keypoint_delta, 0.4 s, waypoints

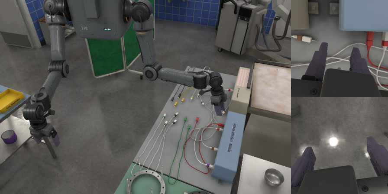R -523 895 725, 0 100 0, -98 0 19, 94. L 406 913 940, 27 95 -19, -56 -1 -83, 42. Base. Camera 996, -2 65 76, 100 3 0

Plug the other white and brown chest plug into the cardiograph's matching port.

R500500500 L537500576494501501497501499 B500500500
